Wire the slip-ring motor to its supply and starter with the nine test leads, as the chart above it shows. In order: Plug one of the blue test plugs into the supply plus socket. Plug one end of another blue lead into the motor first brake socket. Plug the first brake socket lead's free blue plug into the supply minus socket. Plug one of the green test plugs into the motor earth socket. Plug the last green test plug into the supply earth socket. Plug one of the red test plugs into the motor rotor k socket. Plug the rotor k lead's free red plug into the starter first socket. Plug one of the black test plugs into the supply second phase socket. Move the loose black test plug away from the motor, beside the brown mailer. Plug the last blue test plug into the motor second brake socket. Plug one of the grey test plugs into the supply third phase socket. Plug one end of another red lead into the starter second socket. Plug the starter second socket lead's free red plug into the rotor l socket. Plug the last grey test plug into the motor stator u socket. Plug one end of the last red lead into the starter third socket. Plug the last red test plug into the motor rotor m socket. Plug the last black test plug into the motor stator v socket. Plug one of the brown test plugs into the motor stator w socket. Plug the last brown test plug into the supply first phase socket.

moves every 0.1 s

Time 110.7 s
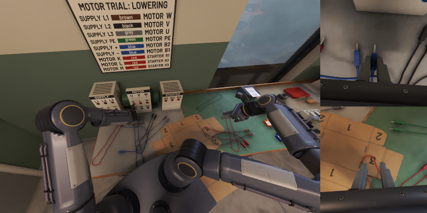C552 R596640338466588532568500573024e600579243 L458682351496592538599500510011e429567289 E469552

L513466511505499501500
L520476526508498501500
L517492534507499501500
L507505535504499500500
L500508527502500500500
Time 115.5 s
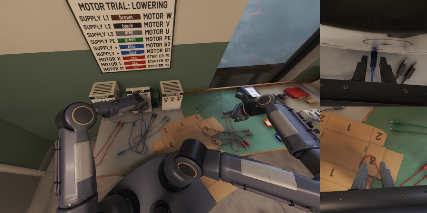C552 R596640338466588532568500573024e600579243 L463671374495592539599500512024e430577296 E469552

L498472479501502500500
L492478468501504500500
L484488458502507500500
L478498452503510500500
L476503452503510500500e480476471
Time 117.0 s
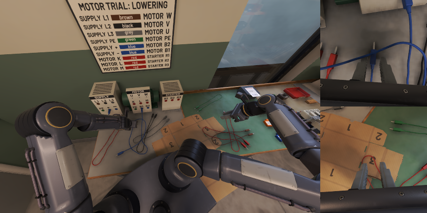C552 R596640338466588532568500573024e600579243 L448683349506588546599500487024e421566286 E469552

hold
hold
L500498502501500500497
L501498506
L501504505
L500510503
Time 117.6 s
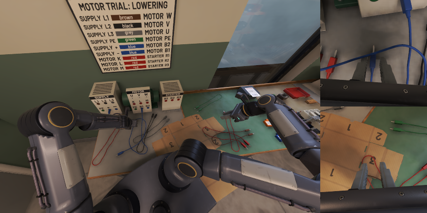C552 R596640338466588532568500573024e600579243 L449683351506588547599500487024e422567287 E469552

L499511501
L499509500
hold
hold
L500500500500500500479
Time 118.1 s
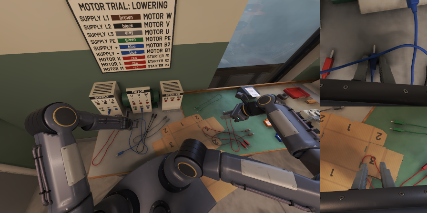C552 R596640338466588532568500573024e600579243 L449688352506588547599500487021e421570289 E469552

hold
hold
hold
L499498497
L499495494
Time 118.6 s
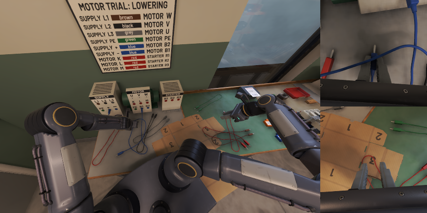C552 R596640338466588532568500573024e600579243 L449687352506588547599500487011e421570289 E469552

L498492486
L497490475
L496483472
L496470475e503470475
L493462483499499500500
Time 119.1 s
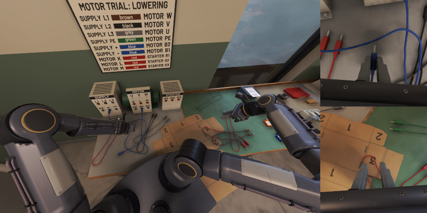C552 R596640338466588532568500573024e600579243 L447677340506588547599500487011e417561280 E469552

L488458494500497500500e509467469
L478462505500495500500e486483472
L465474513500492500500e471498481
L456482520500490499500e471506489
L453487523500489499500e475509494
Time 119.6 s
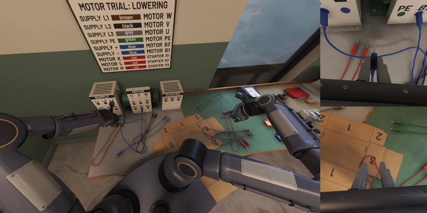C552 R596640338466588532568500573024e600579243 L431662346500588547600500500011e410554268 E469552

L458494523500489500500e481512501
L462503524500490501500
L472512525500494501500
L485519524501497500500
L495516520501499500500
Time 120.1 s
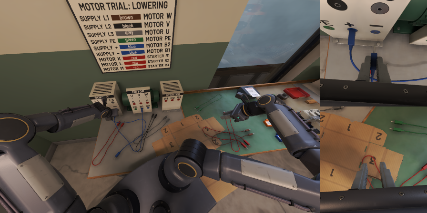C552 R596640338466588532568500573024e600579243 L417667359494588547599500512011e404563274 E469552

L498508515
L499501508
L499499503
hold
hold
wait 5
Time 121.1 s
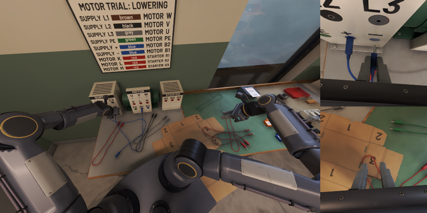C552 R596640338466588532568500573024e600579243 L416668363494588547599500512011e404566277 E469552

L499500501
L498500504501500500500
L498500507
L498499509
L498499511
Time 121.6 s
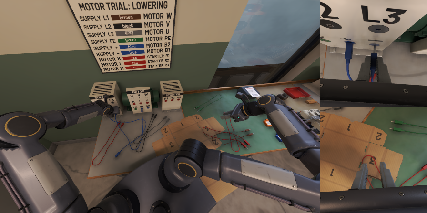C552 R596640338466588532568500573024e600579243 L416668366494588547599500512011e403568279 E469552

L498499511
L498499513
L497499515
L497500517
L497500517
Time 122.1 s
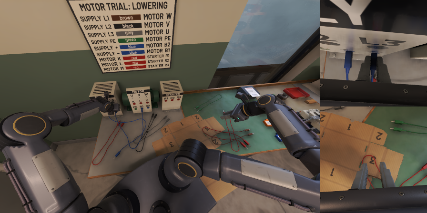C552 R596640339465588532568500573024e600579244 L415668371494589545599500512011e402572282 E469552

L497500516
L497500515
L498500511
L498500507
L499500502
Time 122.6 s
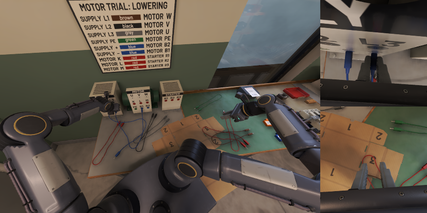C552 R596640339466588532568500573024e600579244 L415668371494589545599500512011e402572282 E469552

L500500498
hold
hold
L500499499
hold
L500499498501500500513
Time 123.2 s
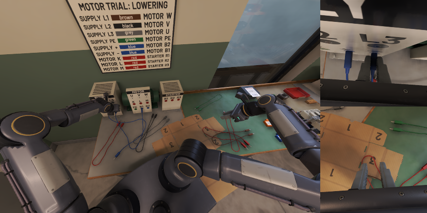C552 R596640338466588532568500573024e600579243 L415668370494588547599500512011e403570280 E469552

hold
L500499498
hold
hold
hold
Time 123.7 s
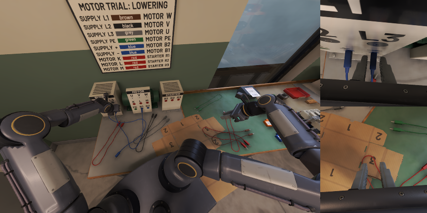C552 R596640338466588532568500573024e600579243 L415668370494588548599500512024e403570280 E469552

R499499499 L499499498
R494500500 L500495496
R487501501 L500490493
R477503503 L500481486
R466505506 L500475479500501500500
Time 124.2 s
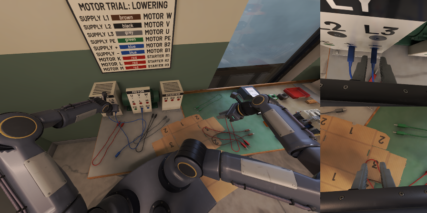C552 R589642340466588532568500573024e600578244 L415662365494588548599500512024e403566277 E469552

R457507508 L496472470500503500500
R451508509 L491474463499504500500e484479462
R448508509 L486477458499506500500
R448509510501501500500e498485523 L483480455500507500500
R449509510 L483481454500507499500
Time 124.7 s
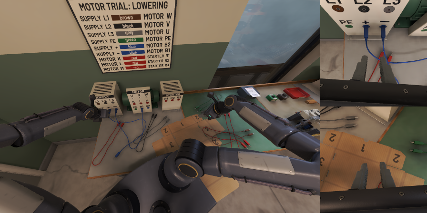C552 R563647346466588533569500572024e599570253 L409650345498588548600500503024e396555256 E469552

R448509510 L483480453500507500500
R448509512500499500500 L483481454499507500500
R450510514500497500500 L483481454499507500500
R455512519500493500500 L483481455499507499500
R463514522500488500500 L483481455500507499500
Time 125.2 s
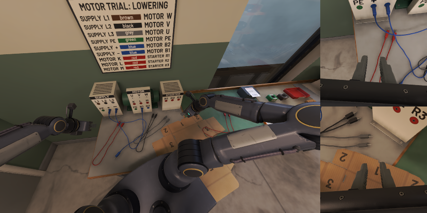C552 R537653355464589530564500577024e593559278 L400640321505588547600500490024e393549229 E469552

R481513524501484501500 L483481454500508500500
R500511522501482501500 L484481455500507500500
R515510520500482500500 L486482459499506500500
R524509518500482499500 L488485466499506500500
R530508517500481500500 L490490476
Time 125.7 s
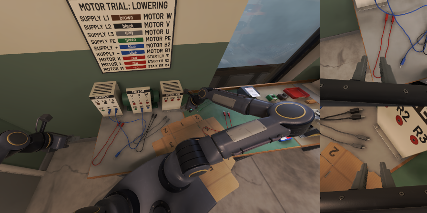C552 R541659366456588516535500594024e603576293 L392631301510588546598500479024e404542208 E469552

R532506514500481500500 L494494486500502499500
R534506515500481500500 L497497493
R534506515501482499500
R535507515501482499500
R534506514500482500500
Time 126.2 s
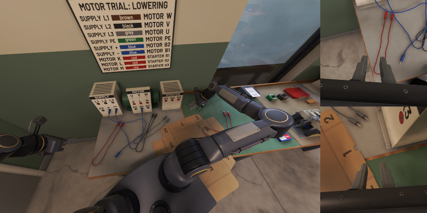C552 R559663374453588500501500600024e608593299 L391630298511588546598500478024e408541207 E469552

R534506514500481500500
R534506515500481499500
R535506515501481499500
R535506515501482499500
R536507515500482500500
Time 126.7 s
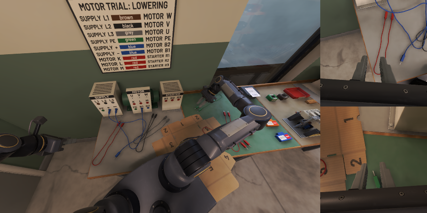C552 R578667382455588485467500594024e605603312 L391630298511588546598500478024e408541206 E469552

R533509514500482500500
R526516510500484499500
R517522505501488499500
R508521501501493499500
R501514498
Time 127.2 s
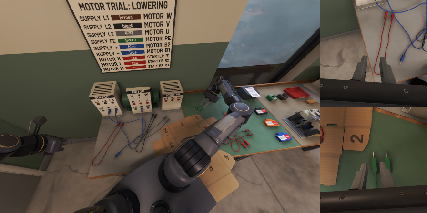C552 R588676386460588475447500585024e598612324 L391630298511588545598500478024e408541206 E469552

R498506498
hold
hold
hold
R498504498500499500497
R497509498
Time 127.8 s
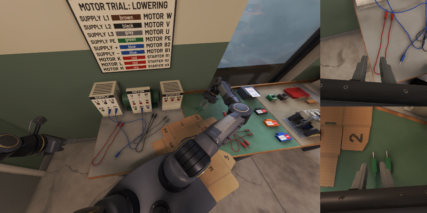C552 R587679385460588475447500585024e599614324 L391630298511588545598500478024e408541206 E469552

R496516498
R497520498
R498519498
R499513499
R500506499
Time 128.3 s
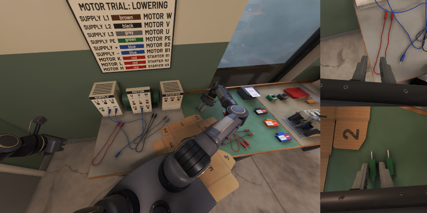C552 R586687385460588475447500584021e598619324 L391630298511588545598499478024e408541206 E469552

hold
hold
R500499498501500500479
hold
hold
hold
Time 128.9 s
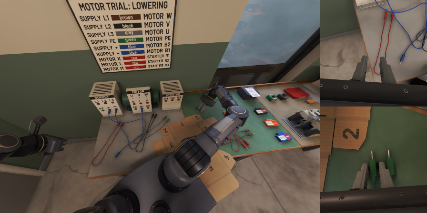C552 R586688385460588475446500584016e598619324 L391630298511588545598499478024e408541206 E469552

hold
hold
R499498500
R500494500
R501486499
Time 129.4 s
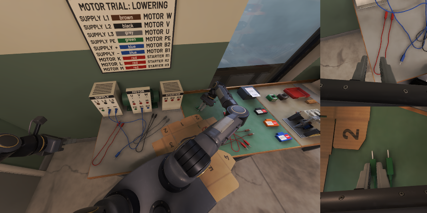C552 R586686385460588475447499584011e598618324 L391630298511588545598499478024e408541206 E469552

R502474500
R502463500
R503454501
R502450499499501500500
R494452493499505500500
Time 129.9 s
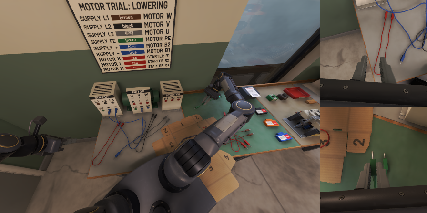C552 R587665386460588476448500585011e598608323 L391630298511588545598500478024e408541206 E469552

R486458486500510500500
R478471479500515500500
R472482474500518500500
R470489472500519501500e514476458
R470490472500519501500e510475459
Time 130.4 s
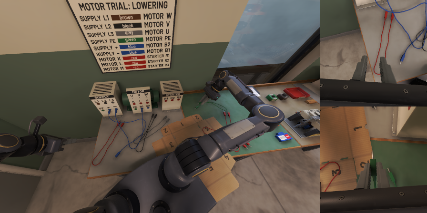C552 R574653374455589488475500597011e606595306 L391630298511588545598499478024e408541206 E469552

R469490472500520501500
R469490472500520501500
R470491473500519501500
R470491473500519500500
R469492474500519500500
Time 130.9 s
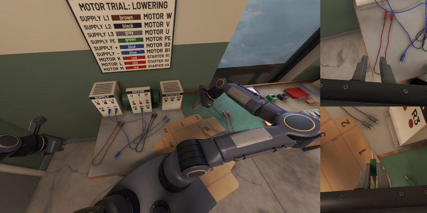C552 R558649361454589505511500599011e606581286 L391630298511588545598500478024e408541207 E469552

R468492477500519501500
R467494480500519501500
R465495481500519500500
R464496484500519500500
R463497486500519501500
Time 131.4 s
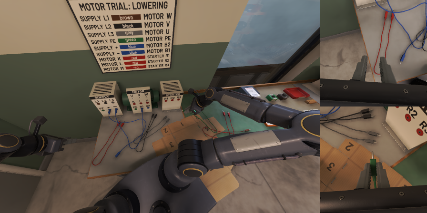C552 R539646351458589521545500589011e597564275 L391630298511588546598500478024e408541207 E469552

R461499489501519501500
R461500491501519500500
R459501493500519500500
R460501495500518501500
R464501495500516501500
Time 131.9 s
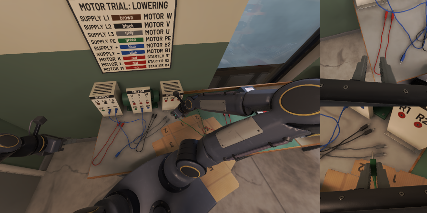C552 R518647347468589534573500569011e574543280 L392630298511588546598500478024e408541207 E469552

R470501495500514500500
R473501496500513501500 L501499499
R473501496500512501500
R474500496500512501500
R475500496500512501500
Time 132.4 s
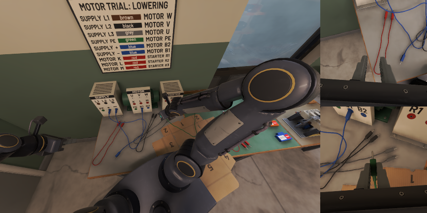C552 R504648346477589540586500551011e557536288 L392630298511588546598499478024e408541207 E469552

R471502497500513501500
R466504497501515501500
R460505498501516500500
R454508500500516501500
R451513503500515501500
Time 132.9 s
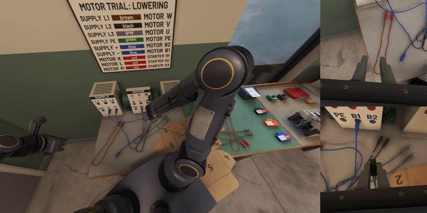C552 R483651345488588545597500526011e535535300 L392630298511588546598500478024e408541207 E469552

R452517507500512501500
R453520511501509501500
R456523514501506501500
R459525517501503501500
R465527522500502501500
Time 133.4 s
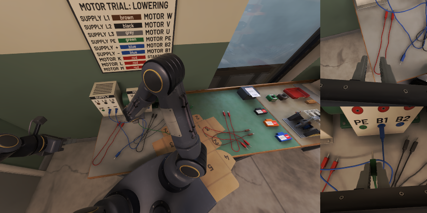C552 R459664353494588548599499514011e502544309 L392630298511588546598499478024e409541207 E469552

R475527526
R486526530
R495520529501500500500
R500510522
R500502513
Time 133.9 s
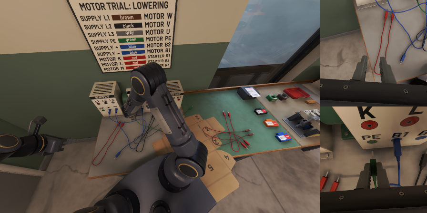C552 R453674365494588548599499513011e491555317 L392630298511588546598499478024e409541206 E469552

R501499507
hold
R501499501
hold
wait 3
R502499499
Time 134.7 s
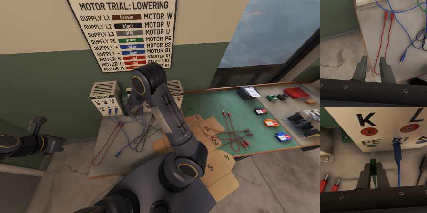C552 R453674368494588548599500513011e491556318 L392630298511588546598499478024e409541207 E469552

R503499499
hold
hold
R500500502499501500500
R499500506
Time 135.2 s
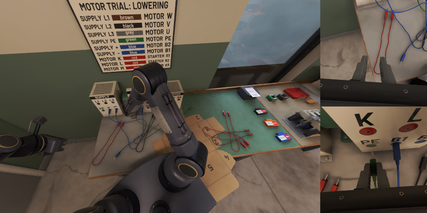C552 R453674368495588548599500512011e492556319 L392630298511588546598499478024e409541207 E469552

R499500508
R500499509
R500499511
R500499513
R499500515
